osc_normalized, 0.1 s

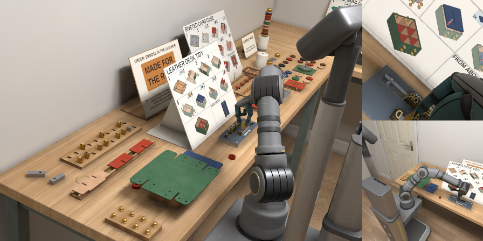R 302 -408 62, -18 7 -98, 98 -4 -19, 4, tips 13 27 104, 14 48 106, 6 37 53. Base. Camera -196 1185 887, 38 -80 -46, -87 -48 12

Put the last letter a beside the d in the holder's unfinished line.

[0.000, 0.000, 0.000, 0.000, 0.000, 0.000, 1.00, 0.000, 0.000, 0.000, 0.000, 0.000, 0.000, 0.000, 0.000, 0.000, 0.000, 0.000, 0.000]
